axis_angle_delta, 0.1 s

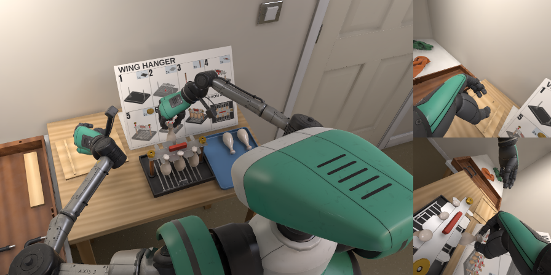R 609 50 148, 20 0 -98, -3 100 0, 7, tips 15 30 124, 16 60 125, 7 44 67, -10 42 59, -22 41 54. L 597 282 214, 66 -38 -64, -49 -87 1, 29, tips 15 -24 124, 24 -69 125, 6 -69 125, -10 -40 66, -22 -40 60. Base. Camera -262 341 1166, 59 -29 -76, -36 -93 8

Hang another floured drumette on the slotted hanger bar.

right position: -0.9 3.9 -0.7; rotation: 0.00 0.92 -0.39 2.2; gripper: 0.0; thumb: 0.0 0.7 -0.1; index: 0.0 -0.5 -0.2; middle: 0.0 0.0 0.0; ring: 0.0 0.0 0.0; little: 0.1 -0.1 0.1
left position: 0.0 0.0 0.1; rotation: 0.00 -0.77 -0.63 0.1; gripper: 2.9; thumb: 0.0 0.0 0.0; index: 0.0 0.0 0.0; middle: 0.0 0.0 0.0; ring: 0.0 0.0 -0.1; little: 0.0 0.0 0.0
